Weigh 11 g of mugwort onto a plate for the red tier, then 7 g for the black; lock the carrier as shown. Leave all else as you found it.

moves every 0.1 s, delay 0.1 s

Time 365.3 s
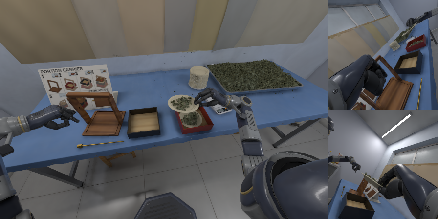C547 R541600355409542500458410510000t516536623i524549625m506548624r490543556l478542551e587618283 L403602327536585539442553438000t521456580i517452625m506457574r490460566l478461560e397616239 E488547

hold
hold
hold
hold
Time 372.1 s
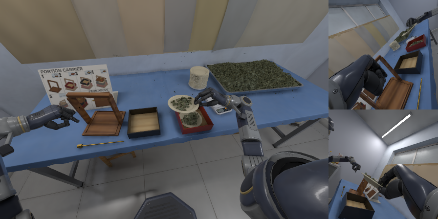C547 R541600355409542500458410510000t515536624i524549625m506548624r490543556l478542551e587618283 L403602327536585539442553438000t521456580i517452625m506457574r490460566l478461560e397616239 E488547

hold
hold
hold
R486505498501504500500
R471510497502508499500
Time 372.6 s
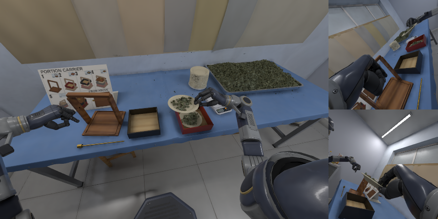C547 R541600355409542500458410510000t515536624i524549625m506548624r490543556l478542551e587618283 L403602327536585539442553438000t521456580i517452625m506457574r490460566l478461560e397616239 E488547

R466511497502509499500
R467511497502509499500i498494498
R467512497503509499500e482515481
R467512498503510499500
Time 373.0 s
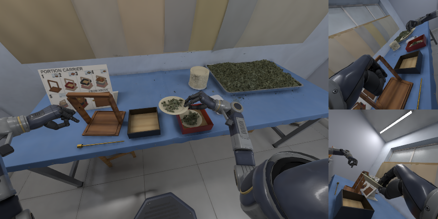C547 R527605355411543512458410513000t515536624i524549625m506548624r490543556l478542551e579626275 L403602327536585539442553438000t521456580i517452625m506457574r490460566l478461560e397616239 E488547

R468511498502510499500i498495498
R467511497502509499500
R467512497502509499500
R467512497502509499500
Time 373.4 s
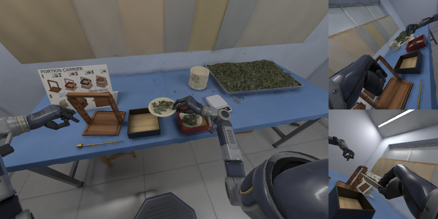C547 R512611355414544527459410516000t515536624i523549625m506548624r490543556l478542551e570631267 L403602327536585539442553438000t521456580i517452625m506457574r490460566l478461560e397616239 E488547

R468512497502509499500
R467512497503509499500
R467512498503509500500
R467511498502509500500t500511497
